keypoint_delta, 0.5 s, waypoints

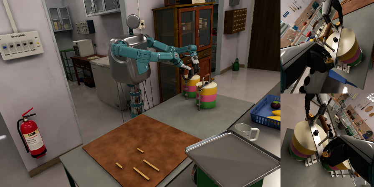R 334 517 1471, 0 100 0, 100 0 4, 16, tips 15 31 124, 24 63 125, 6 61 125. L 452 517 1637, 0 100 0, -15 1 99, 15, tips 18 -32 124, 25 -63 125, 5 -60 124. Base. Camera 714, -4 38 92, 99 11 0

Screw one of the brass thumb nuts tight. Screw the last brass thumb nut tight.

R500500500515500505485500495t505525490i498488496m500490496 L498499498502500485497500513t493475490i497512496m501508497 B500500500
